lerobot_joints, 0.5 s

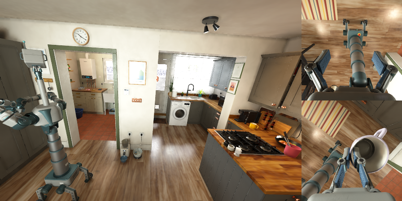R joints 105 36 -91 121 -92 74 -133, 435 -43 257, 29 25 -92, 64 -77 -1, 8. L joints 147 20 -126 128 132 -57 77, 308 66 263, 0 0 -100, 0 -100 0, 96. Torso joints 456. Base. Camera -1136 1111 941, -2 -95 -30, -100 0 6
{"right_j1.pos": 105.5, "right_j2.pos": 36.2, "right_j3.pos": -91.0, "right_j4.pos": 120.8, "right_j5.pos": -91.8, "right_j6.pos": 74.5, "right_j7.pos": -132.8, "right_grip.pos": 8, "left_j1.pos": 147.1, "left_j2.pos": 20.2, "left_j3.pos": -125.9, "left_j4.pos": 128.0, "left_j5.pos": 132.4, "left_j6.pos": -56.5, "left_j7.pos": 77.0, "left_grip.pos": 100, "t1.pos": 455.6, "forward.pos": 0.0, "left.pos": 0.0, "turn_left.pos": 0.0}

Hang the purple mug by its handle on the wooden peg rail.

{"right_j1.pos": 105.6, "right_j2.pos": 36.1, "right_j3.pos": -91.0, "right_j4.pos": 120.9, "right_j5.pos": -91.9, "right_j6.pos": 74.6, "right_j7.pos": -132.7, "right_grip.pos": 0, "left_j1.pos": 147.2, "left_j2.pos": 20.2, "left_j3.pos": -125.9, "left_j4.pos": 128.1, "left_j5.pos": 132.4, "left_j6.pos": -56.5, "left_j7.pos": 77.0, "left_grip.pos": 100, "t1.pos": 455.7, "forward.pos": 127.5, "left.pos": -60.6, "turn_left.pos": -6.7}
